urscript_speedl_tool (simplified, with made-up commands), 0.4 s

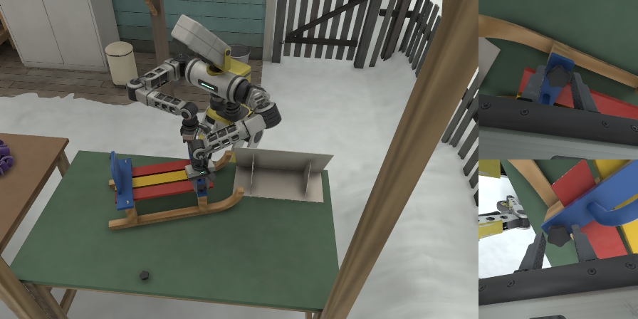R -190 1151 1264, 0 100 0, -16 0 -99, 41. L -132 1152 1029, 0 100 0, -92 0 -39, 41. Base. Camera 1318, 1 69 72, 100 -2 0

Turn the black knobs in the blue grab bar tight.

right: speedl(in_tool([0.000, 0.000, 0.000, 0.01, -0.01, -2.08]), a=5)
right: rq_move(159)
left: speedl(in_tool([0.000, -0.001, 0.000, 0.00, 0.01, -2.06]), a=5)
left: rq_move(161)
set_base([0.000, 0.000, 0.000])
